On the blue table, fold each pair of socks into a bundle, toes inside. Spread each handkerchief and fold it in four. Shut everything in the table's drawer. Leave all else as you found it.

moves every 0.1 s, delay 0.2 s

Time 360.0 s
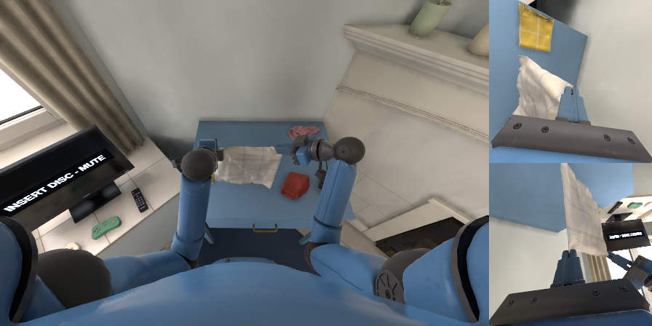C557 R527630346432556546444500417002e557651262 L470630346499567574499426567002e451652256 E500556

hold
hold
hold
hold
hold
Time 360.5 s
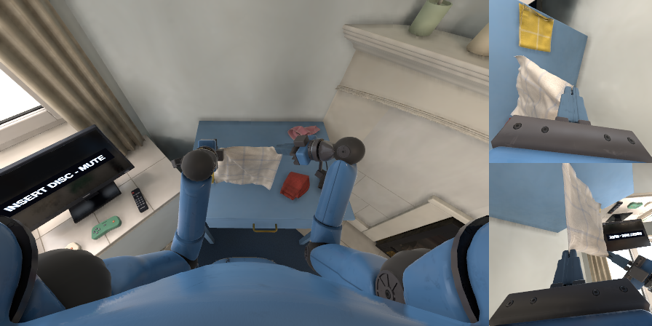C557 R527630346432556546444500417002e557651262 L470630346499567574499426567002e451652256 E500556

hold
hold
hold
hold
hold
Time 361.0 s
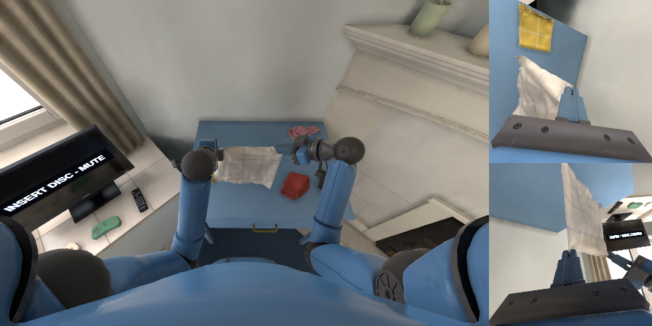C557 R527630346432556546444500417002e557651262 L470630346499567574499426567002e451652256 E500556

hold
hold
hold
hold
hold
hold
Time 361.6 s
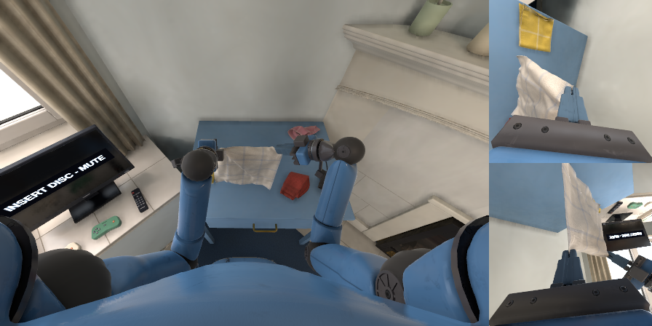C557 R527630346432556546444500417002e557651262 L470630346499567574499426567002e451652256 E500556

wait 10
B495500500
B483500501
L500499498501500500500 B470499501
B463499501
B468499501
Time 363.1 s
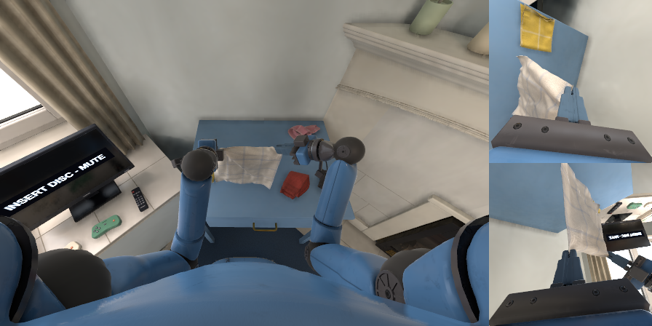C557 R527630345432557546444499417002e557651260 L470630345499568573499427568002e451652254 E500556

B483499500
hold
hold
hold
R500500501
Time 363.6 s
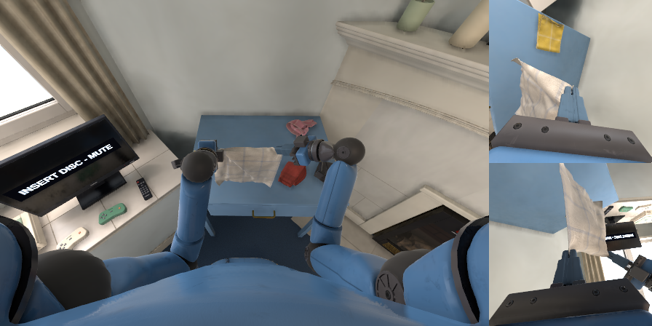C556 R527629347432556547443501418002e556652266 L470629347499566575499425566002e451653259 E500556

hold
hold
hold
hold
hold
